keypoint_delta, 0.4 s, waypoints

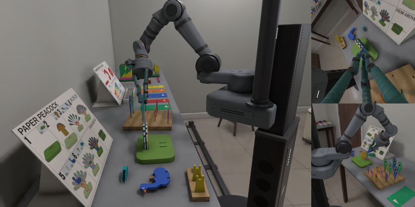R -66 285 902, 3 72 -69, -100 0 -5, 17. Base. Camera 476, -1 32 95, 100 4 0

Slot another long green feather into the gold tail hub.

R499473534504510511492510512 B500500500
